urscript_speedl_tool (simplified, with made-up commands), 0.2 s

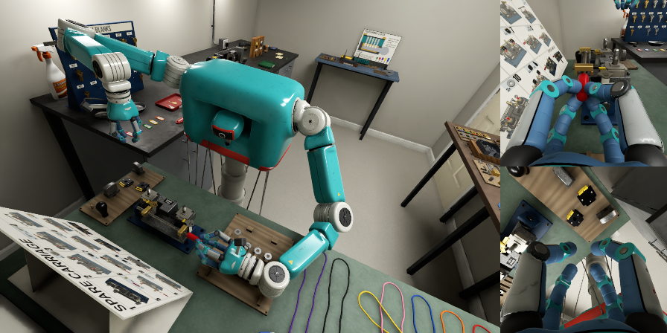R -330 442 615, 0 100 0, 45 0 89, 27, tips 0 -20 123, 20 0 123, 0 21 123, -20 0 123. L -58 563 337, -91 -4 40, 31 -70 64, 7, tips 0 10 121, 12 0 122, 0 -10 122, -9 0 122. Base. Camera 661, 9 64 76, 99 -14 0

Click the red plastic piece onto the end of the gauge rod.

right: speedl(in_tool([0.000, 0.000, 0.000, 0.00, 0.00, 0.00]), a=5)
right: rq_move(200)
right: set_thumb([0.000, 0.000, 0.000])
right: set_index([0.000, 0.000, 0.000])
right: set_middle([0.000, 0.000, 0.000])
right: set_ring([0.000, 0.000, 0.000])
left: speedl(in_tool([0.000, -0.003, -0.050, 0.00, 0.00, 0.00]), a=5)
left: rq_move(255)
left: set_thumb([0.000, 0.000, 0.000])
left: set_index([0.000, 0.000, 0.000])
left: set_middle([0.000, 0.000, 0.000])
left: set_ring([0.000, 0.000, 0.000])
set_base([0.000, 0.000, 0.00])
